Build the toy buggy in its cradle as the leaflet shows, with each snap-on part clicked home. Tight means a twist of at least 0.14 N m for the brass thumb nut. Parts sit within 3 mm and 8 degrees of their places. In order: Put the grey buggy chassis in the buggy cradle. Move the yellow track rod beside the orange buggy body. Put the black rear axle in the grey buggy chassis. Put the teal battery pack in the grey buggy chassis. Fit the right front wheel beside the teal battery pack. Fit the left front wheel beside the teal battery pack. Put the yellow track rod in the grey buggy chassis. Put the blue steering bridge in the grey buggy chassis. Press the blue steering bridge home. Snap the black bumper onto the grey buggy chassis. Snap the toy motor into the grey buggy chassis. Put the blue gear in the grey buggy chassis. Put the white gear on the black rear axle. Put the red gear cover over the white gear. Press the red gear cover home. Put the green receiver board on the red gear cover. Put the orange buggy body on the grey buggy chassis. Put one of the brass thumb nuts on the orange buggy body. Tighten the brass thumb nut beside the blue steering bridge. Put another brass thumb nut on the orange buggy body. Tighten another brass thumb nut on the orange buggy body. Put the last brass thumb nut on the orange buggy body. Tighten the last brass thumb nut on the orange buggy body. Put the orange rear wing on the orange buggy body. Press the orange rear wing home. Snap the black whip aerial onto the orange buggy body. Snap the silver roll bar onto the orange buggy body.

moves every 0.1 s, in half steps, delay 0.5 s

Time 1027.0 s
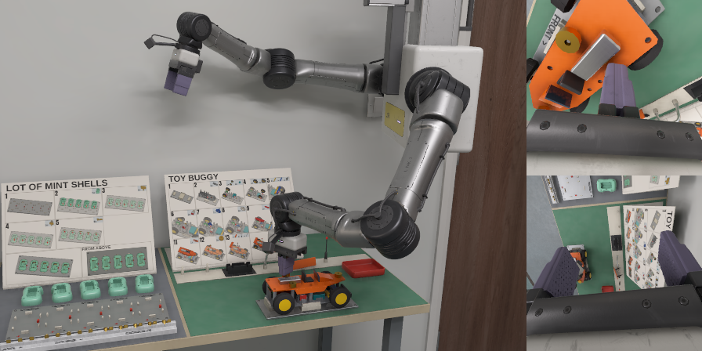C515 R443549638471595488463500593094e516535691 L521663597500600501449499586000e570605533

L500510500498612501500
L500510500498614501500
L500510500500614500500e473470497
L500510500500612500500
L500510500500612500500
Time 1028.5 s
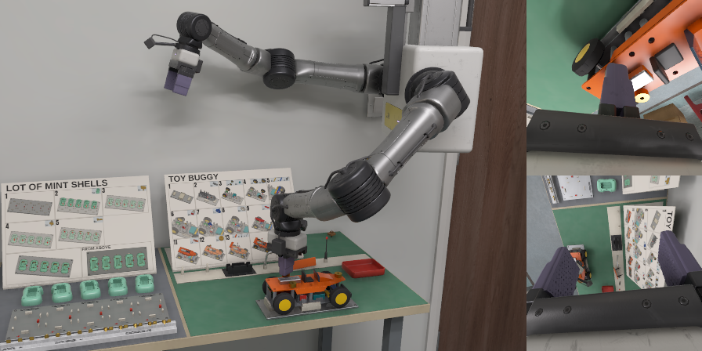C515 R443549638471595488463500593094e516535691 L522663597500600500565500424000e552583530

L500510500500602500500
L500510500500580500500
L500510500500548500500e487488509
L500510500500522500500
L500510500500510500500
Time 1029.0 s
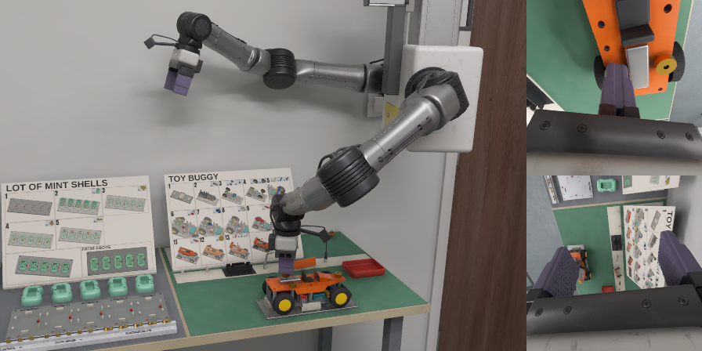C515 R443549638471595488463500593094e516535691 L521663597500600500469500405000e547576531

hold
hold
L502502499
L502496499500492500500
L500494500500452500500
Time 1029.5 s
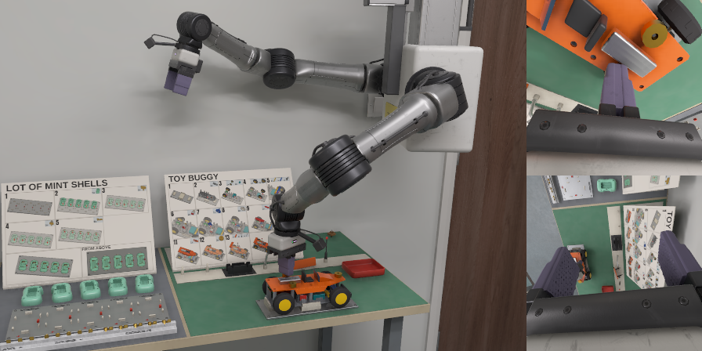C515 R443549638471595488463500593094e516535691 L521663597500600500426500432000e544573532

L500496500500410500500
L501500502500388500500
L501500502500386500500
L500500500500384500500
L499500498500384500500
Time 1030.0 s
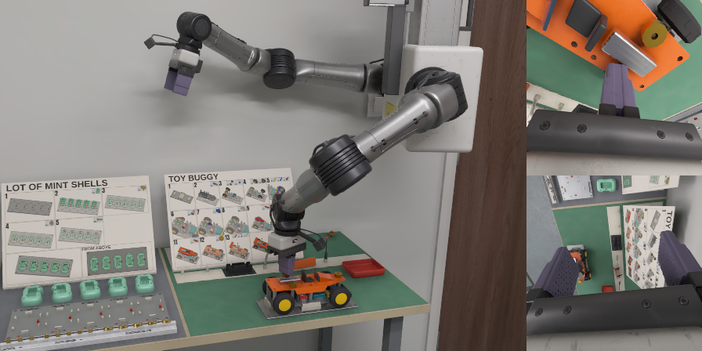C515 R443548638471595488463500593094e516535691 L521662597500600500443500418000e545573532

L500500500500384500500e518522495
L500500500498386501500
L500500500498386501500
L502502499500384500500
L500502500500384500500
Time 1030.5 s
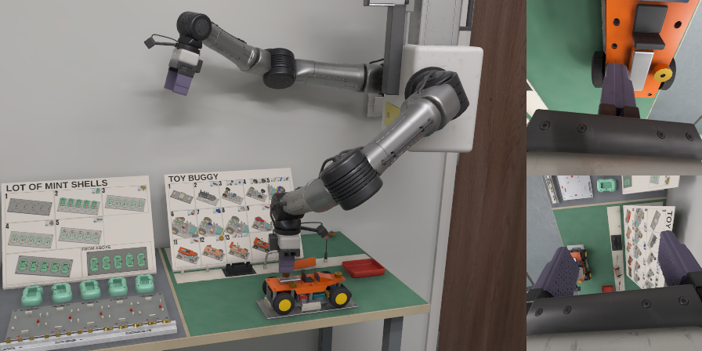C515 R443548638471595488463500593094e516535691 L522662597500600500534500406000e551581529

L500502500500386500500
L500500500500386500500e518524502
L500500500500384500500
L500500500500384500500
L500502500500384500500
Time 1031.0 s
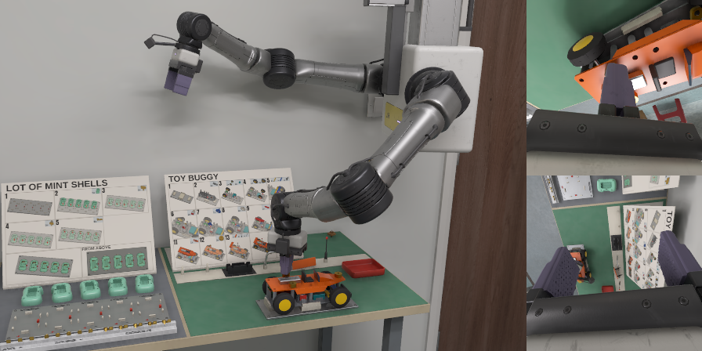C515 R443549638471595488463500593094e516535691 L522662597500600500600500494000e557588529

L500502500500384500500
L500500500500386500500e521524505
L501500502500386500500
L498500501500384500500
L500500500500384500500
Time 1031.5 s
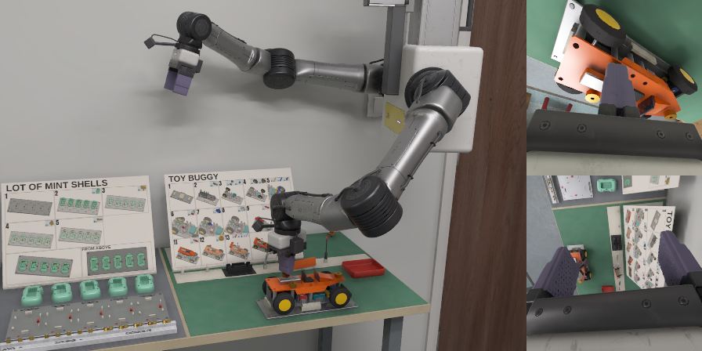C515 R443548638471595488463500593094e516535691 L522662597500600500562500578000e562595530

L500500500498386501500
L500500500498386501500e525530514
L501502502500384500500
L500502500500384500500
L500500500500386500500e529532521
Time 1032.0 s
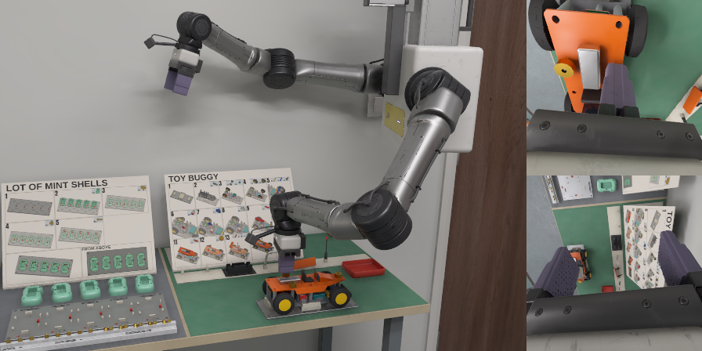C515 R443549638471595488463500593094e516535691 L521662597500600500462500592000e569603532

L500500500500386500500
L500500500498386501500
L501502502498394501500
L500500503500408500500e546554556
L498500501500436500500e549556566
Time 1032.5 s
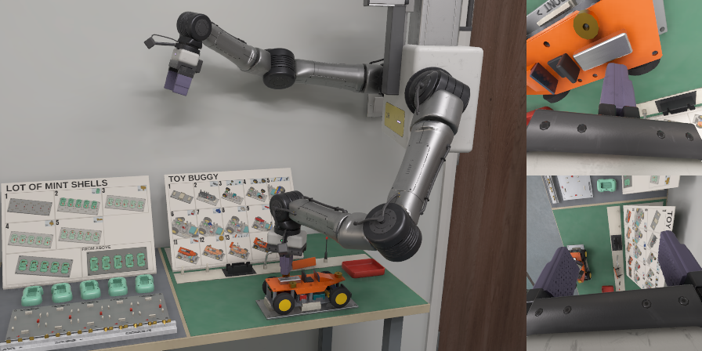C515 R443549638471595488463500593094e516535691 L522662597500600500401500512000e576612537

L503502500500464500500e539542556
L502500499498486501500
L499500498498496501500
hold
L500500500500500500500
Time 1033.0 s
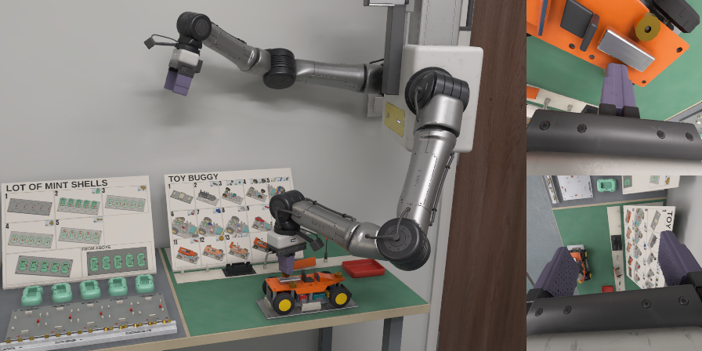C515 R443549638471595488463500593094e516535691 L521662597500600501427501432000e587624549

hold
L500500500
hold
L500506500e508506511
L500514500500506500500e513510518
